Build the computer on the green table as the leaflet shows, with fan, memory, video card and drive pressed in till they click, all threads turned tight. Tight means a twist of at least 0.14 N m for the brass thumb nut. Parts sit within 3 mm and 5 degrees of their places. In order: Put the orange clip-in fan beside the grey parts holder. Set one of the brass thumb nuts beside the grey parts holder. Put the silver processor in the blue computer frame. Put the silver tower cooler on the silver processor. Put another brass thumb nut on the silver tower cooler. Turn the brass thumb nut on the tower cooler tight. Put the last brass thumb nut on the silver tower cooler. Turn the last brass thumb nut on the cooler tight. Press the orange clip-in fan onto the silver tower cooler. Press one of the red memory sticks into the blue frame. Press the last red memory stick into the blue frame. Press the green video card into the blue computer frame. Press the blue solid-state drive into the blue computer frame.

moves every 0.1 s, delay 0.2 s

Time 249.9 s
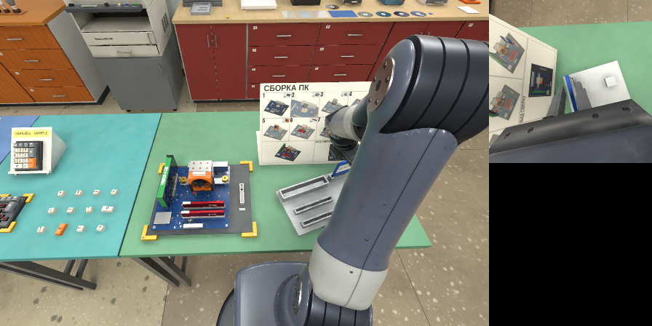C552 R589648368545588517536500407022e549534301 E500552

R500509500
R500503499
hold
R500499499500500500478
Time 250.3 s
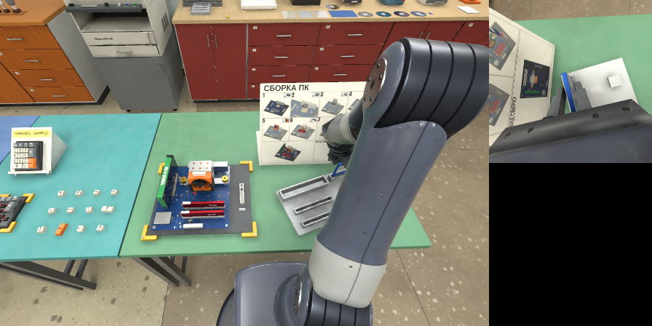C552 R589654368545588518537500407022e550537306 E500552

hold
hold
hold
hold
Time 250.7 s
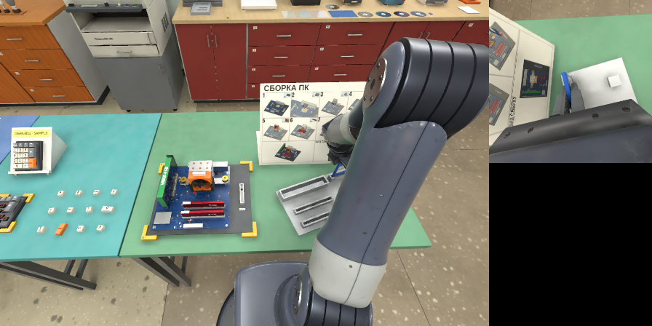C552 R589654368545588518537500407007e550537306 E500552

hold
R500491499
R500482499
R497478499500499500500
R493478498500497501500
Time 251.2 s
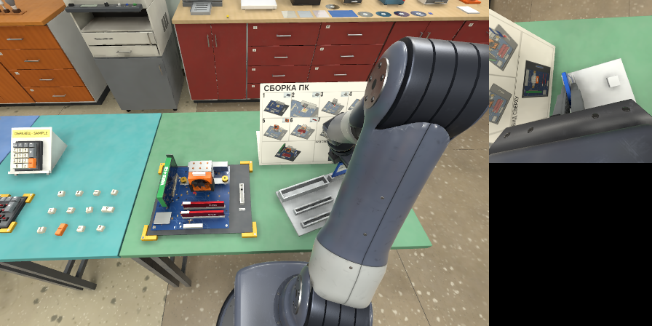C552 R589651368545588518537500407006e550536305 E500552

R482483496500493504500
R471490495500489506500
R465494494501486507500
R462495493501484507500
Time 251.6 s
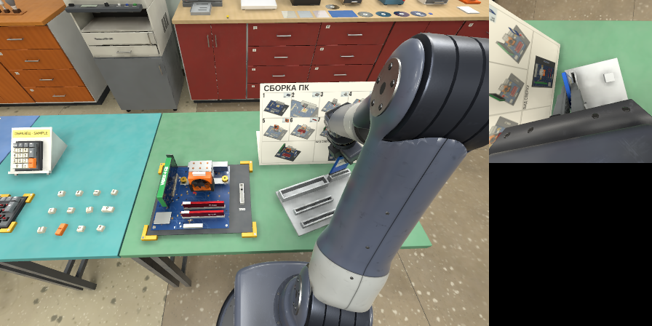C552 R584643367540589521544501410006e547532297 E500552

R460495493502483507500
R460496493503483507500
R459496493504483507500
R459496493504483506500
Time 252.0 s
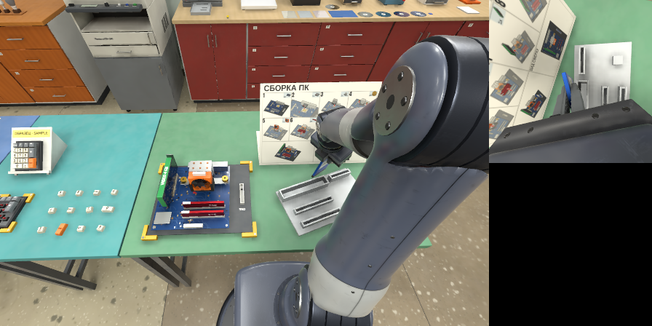C552 R567641364525592531564509423006e543528287 E500552

R458497493503483504500
R456499492503482502500
R455500491503482500500
R455501491503483499500
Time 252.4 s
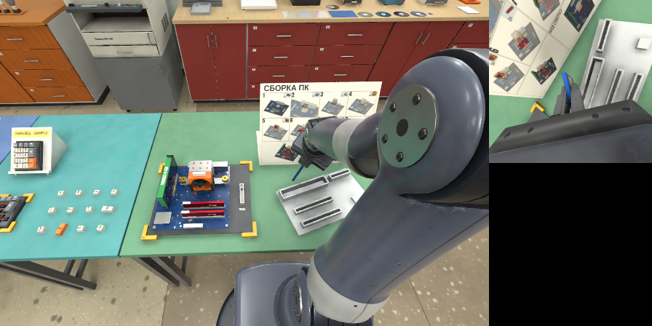C552 R546640361508591541582517446006e540526277 E500552

R455502491503483497500
R454503491503483496500
R455505490502483494500
R456506490501483493500
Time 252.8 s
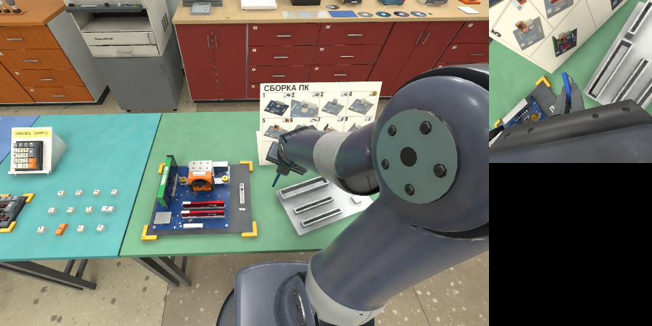C552 R528640357502589546593515467006e538526274 E500552

R455506490501483493500
R457505491501484493500
R463505492501487494500
R472506494501490496500
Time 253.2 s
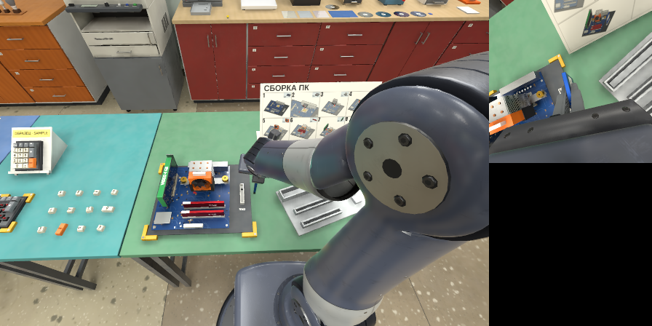C552 R509643353499588548600505492006e534526275 E500552

R485509497
R495511499500498500500
R500508500
hold
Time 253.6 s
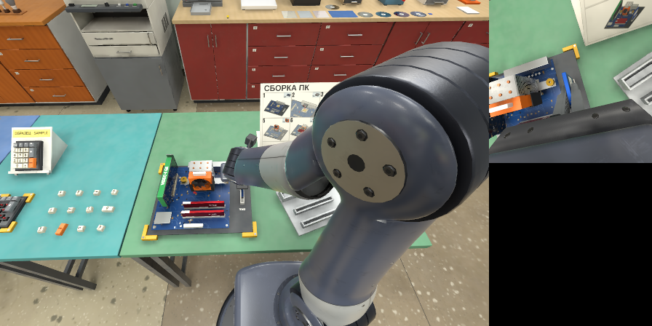C552 R499646350498587549600500504006e529527279 E500552

hold
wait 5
R500502498
R500504497
R500504498499499500500
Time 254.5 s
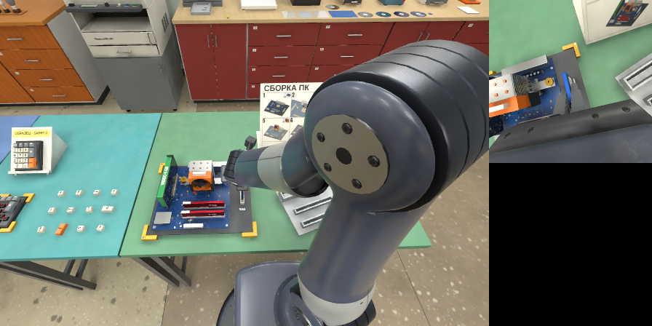C552 R498648350498587549600500504006e527528281 E500552

R501503499
R501503500500500500500
R501504500
R500505500
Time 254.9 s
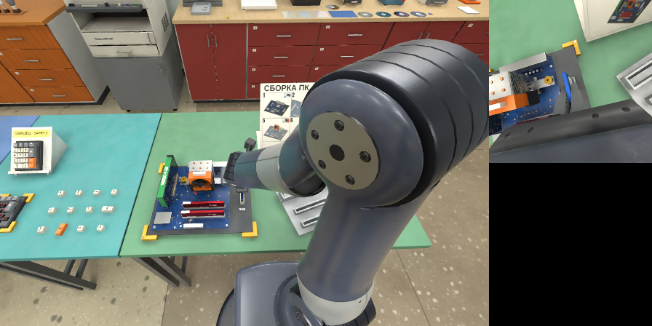C552 R498649350498588548600500505006e527528282 E500552

R501505500
R501503499
hold
hold
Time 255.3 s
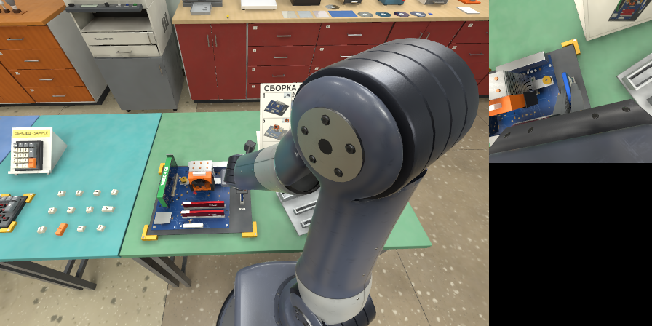C552 R498651350498588548600500505006e525529284 E500552

hold
R500503500
R500506500
R501506500
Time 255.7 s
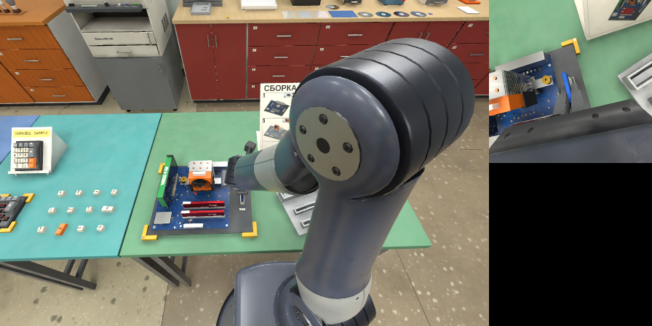C552 R498652350498588548600500505006e525529284 E500552

R501507500
hold
hold
R500505500
R500503500
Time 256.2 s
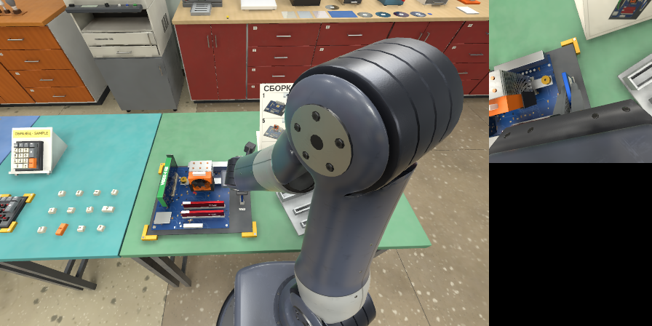C552 R498653350498588548600500505006e524529285 E500552

R500500500
R500497500
hold
hold
R500497499
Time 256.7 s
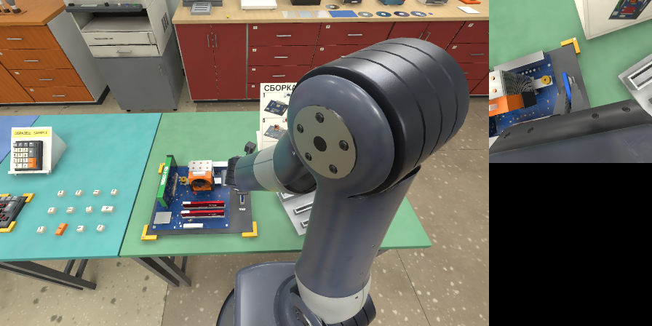C552 R498652350498588548600500505006e525529284 E500552

hold
R500499499
R500500500500500500512
R500501500
R501501499
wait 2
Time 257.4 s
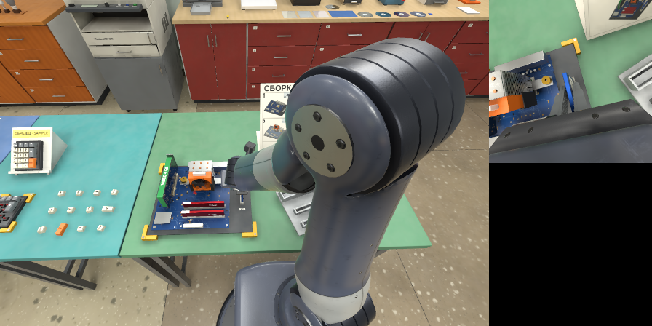C552 R498653350498588548600500505018e524529285 E500552

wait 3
R501500500
hold
hold
R501489500499500502500
R501477499498499503540
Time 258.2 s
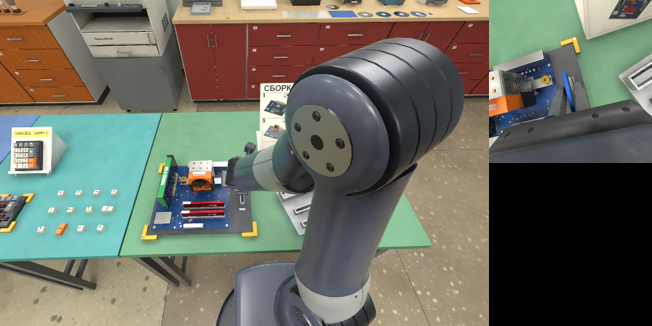C552 R498653350498588548600500505018e524529285 E500552

R500467498497498506540
R498462497496498508540
R499456498498499505540
R501453499501500498534
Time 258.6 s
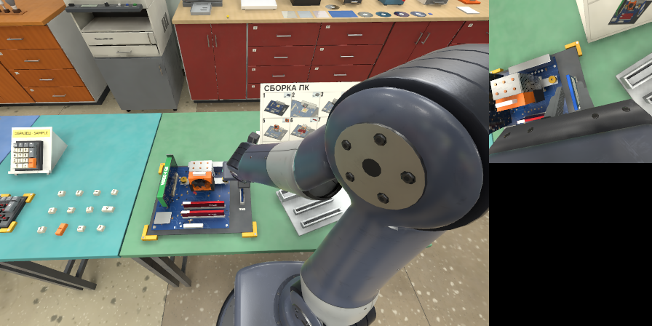C552 R498642350491589545600507506032e531526277 E500552

R502459500503501494500
R502469501503502493500
R502482501502502495500
R501493501
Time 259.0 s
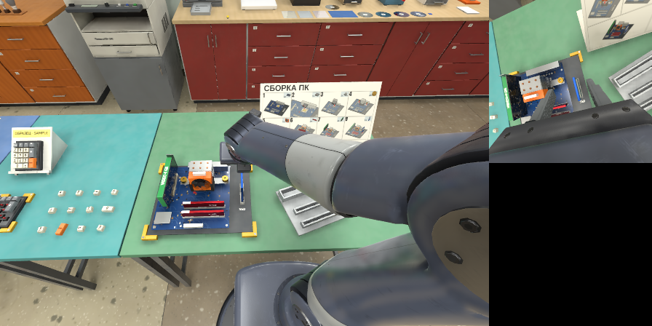C552 R498622350496588548600502505070e540525262 E500552

hold
hold
R501500500
hold
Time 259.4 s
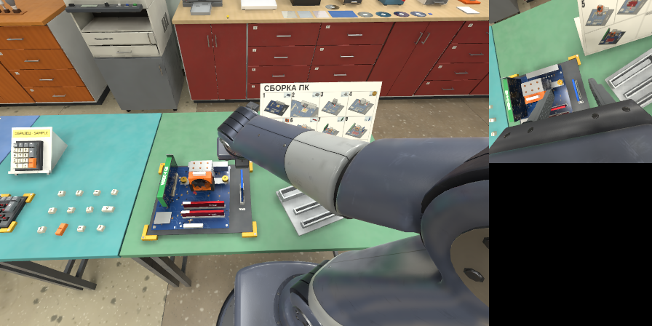C552 R498620350498588548600501504070e540525261 E500552

hold
hold
hold
hold
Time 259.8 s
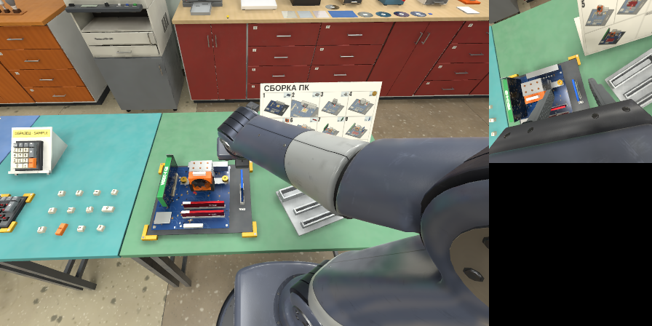C552 R498620350498588548600500504070e540525261 E500552

hold
hold
hold
hold
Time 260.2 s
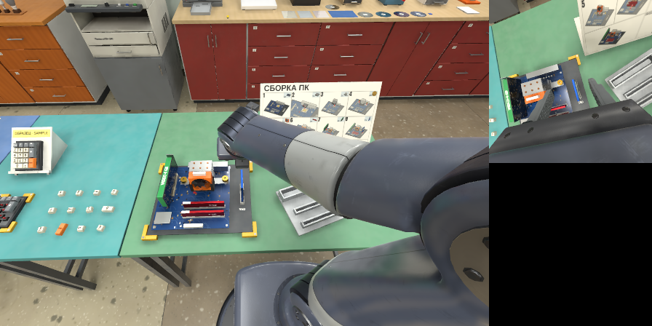C552 R498620350498588548600500504070e540525261 E500552

done
